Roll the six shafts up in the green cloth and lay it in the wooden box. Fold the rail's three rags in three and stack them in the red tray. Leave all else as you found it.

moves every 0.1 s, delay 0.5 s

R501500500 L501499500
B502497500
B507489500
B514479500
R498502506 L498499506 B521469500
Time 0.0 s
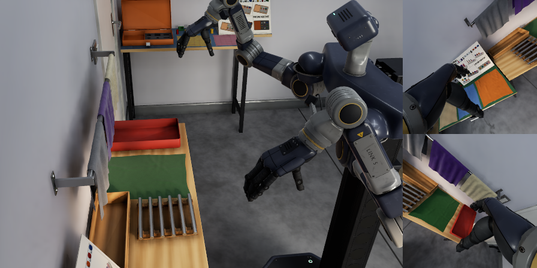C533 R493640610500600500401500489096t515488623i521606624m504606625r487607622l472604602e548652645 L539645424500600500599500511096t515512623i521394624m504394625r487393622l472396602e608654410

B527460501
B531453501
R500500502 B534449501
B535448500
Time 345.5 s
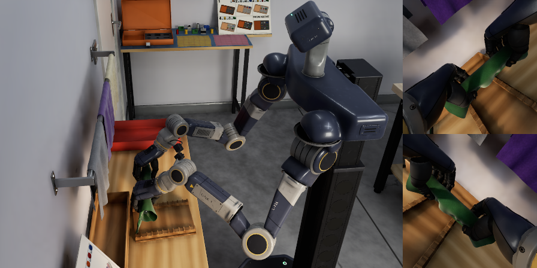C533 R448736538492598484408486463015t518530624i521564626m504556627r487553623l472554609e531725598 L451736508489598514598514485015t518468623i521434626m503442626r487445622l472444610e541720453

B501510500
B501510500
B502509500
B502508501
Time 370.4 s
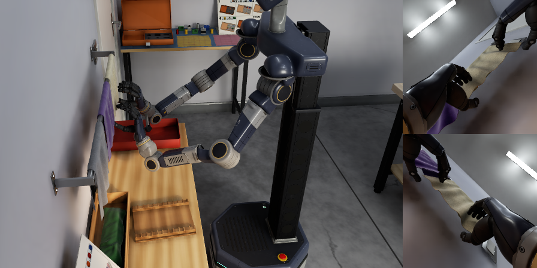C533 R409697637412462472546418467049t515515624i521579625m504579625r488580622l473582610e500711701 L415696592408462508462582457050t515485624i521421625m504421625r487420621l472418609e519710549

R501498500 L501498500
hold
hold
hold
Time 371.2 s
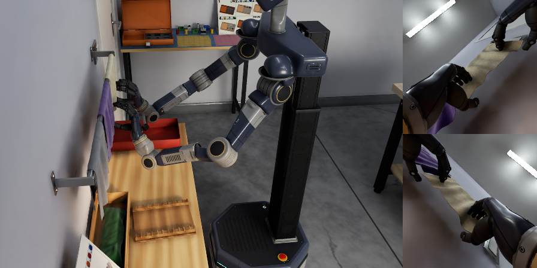C533 R407695636412462472546418467049t515515624i521579625m504579625r488580622l473582610e499710701 L414694591408462508463582457050t515485624i521421625m504421625r487420621l472418609e518709549

R503498501r500495500l500497500 L503498500r500505500l500506500
R504498501t500505500i500496500m500495500r500495500 L504498500t500495500i500504500m500504500l500506500
R504498500t500504500i500496500m500496500r500495500l500497500 L504498500t500496500i500504500m500504500r500505500l500506500
R505498500i500496500m500496500r500495500l500497500 L505498501t500496500m500504500r500504500l500506500
R505498500t500503500m500496500r500495500l500497500 L505499501t500496500i500503500m500504500r500504500l500506500
R505499501t499503500i500497500m500496500r500495500l500497500 L505499501t500496500i500503500m500504500r500504500l501505500
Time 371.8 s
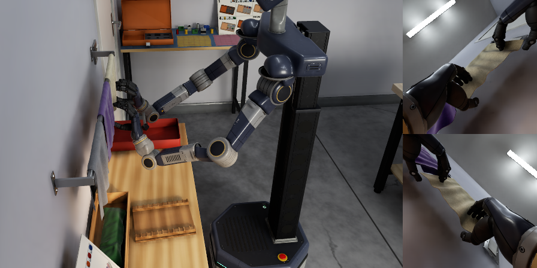C533 R407695636412462472546418467043t515518624i521576625m504576625r488577622l473580610e500710702 L414694591408462508463582457043t515482624i521424625m504424625r487423621l472423609e519709548

R505499501t499503500i500497500m500496500r500495500l500497500 L506499501t500496500m500504500r500504500l501505500
R506499500t500504500i500497500m500496500r500495500l500497500 L506499500t500496500i500503500m500504500r500504500l500505500
R506499500t500504500i500497500m500496500r500495500l500496500 L505499500t500496500i500503501m500504501r500504500l500505500
R504499501t500504500i500497500m500496500r500495500l500496500 L504499501t500496500i500503501m500504501r500504500l500504500
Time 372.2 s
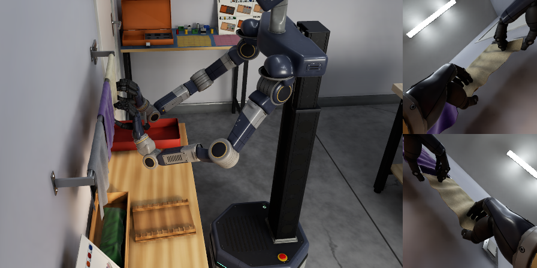C533 R409694636412462472546418467035t516522624i521572625m504571625r488571622l473577610e501711703 L415693591408462508463582457034t515477624i521428625m504428625r487429621l472430609e520710547

R503499501t500504500i500497500m500496500r500495500l500496500 L503499501t500496500i500504500m500505500r500504500l500505500
Rt500504500i500497500m500496500r500495500l500495500 L502499500t500496500i500506500m500506500r500504500l500504500
Rt500504500i500497500m500496500r500495500l500495500 Lt500496500i500506500m500506500r500504500l500505500
Rt500504500i500497500m500496500r500495500l500494500 Lt499495500i500505500m500506500r500504500l500505500
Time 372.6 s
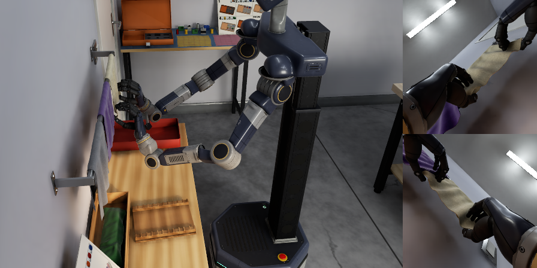C533 R411694637412462472546418467026t515526624i521568625m504566625r488564622l472573610e502711704 L417693592408462508463582457025t515473624i521432625m504433625r487434621l472436609e522710546

Rt500504500i500497500m500495500r500495500l500494500 Lt499495500i500506500m500506500r500504500l500505500
Rt500504500i500497500m500495500r500495500l500494500 Lt500495500i500506500m500506500r500504500l500505500
Rt500504500i500497500m500495500r500495500l500494500 Lt500495500i500506500m500506500r500504500l500505500
Rt500504500i500497500m500495500r500494500l500494500 Lt500495500i500507500m500506500r500504500l500504500
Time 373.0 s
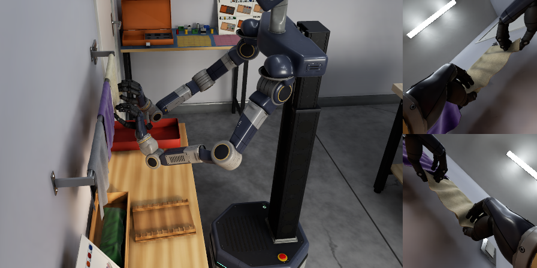C533 R411694637412462472546418467017t515531624i521564625m504561625r488558622l472567610e502712705 L418693592408462508463582457014t516468624i521438626m504440626r487439621l472442609e522711546

Rt500504500i500497500m500495500l501494499 Lt500495500i500506499m500506499r500505500
Rt500505500i500496500m500495500l501493499 Lt500494499i500507498r500505500
Rt500505500m500495500l500494500 Lt500493499r500505500
Rt500505500i500496500 Lt500493497i500505498r500505500
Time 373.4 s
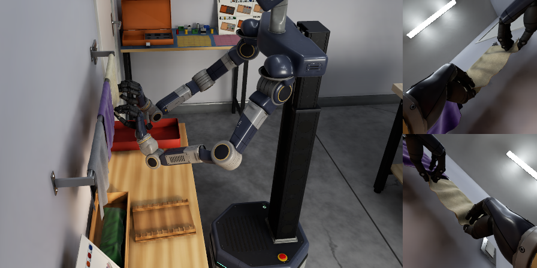C533 R411694637412462472546418467007t515536624i521560625m504555625r488552622l472559610e502712705 L418693592408462508463582457001t515462625i521445626m504448626r487444621l472449609e522711546

Rt500506499i500496500 Lt501488496i499507498m500505498
Rt500507499i500496500 Lt501486495i499508497m500505497
Rt499504499i500495500
Rt500502499i500494499
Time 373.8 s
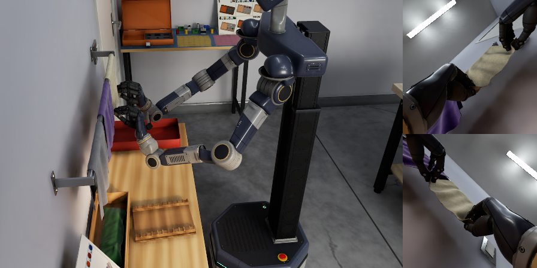C533 R411694637412462472546418467000t515540625i521557625m504550626r488547622l472552609e502712705 L418693592408462508463582457000t515461625i521448626m504450627r487449621l472451609e522711546

Ri500492498
Rt500508497i499496498m501496498
Rt500513496i499495498m501496498
Rt500516495i499494497m501495497
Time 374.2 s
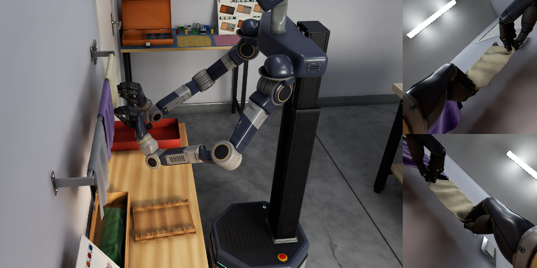C533 R411694637412462472546418467000t516540626i521555626m503550627r488547622l472549609e502712705 L418693592408462508463582457000t515461625i522448626m504451626r487453621l472451609e522711546

hold
hold
hold
hold
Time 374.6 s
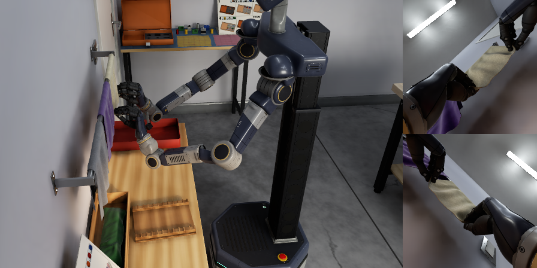C533 R411694637412462472546418467000t515539625i521552626m504549626r488547622l472549609e502712705 L418693592408462508463582457000t515460625i522448626m504451626r487453621l472451609e522711546

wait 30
R504497501500500499500 L504497500501499499500
R508494501499501497500t501517494i499491497 L508495501501498498500t502484494i498510496m501505497
R513491501499503494500t501518494i499490497m500493497 L512492502501498495500t502483494
R517488502499503493500 L516490501502497493500
R521485503499504492500 L519487501503496492500
R522483502499504490500t501518493 L520486502503496491500
R521483502499504490500 L519485502503496490500m500506497
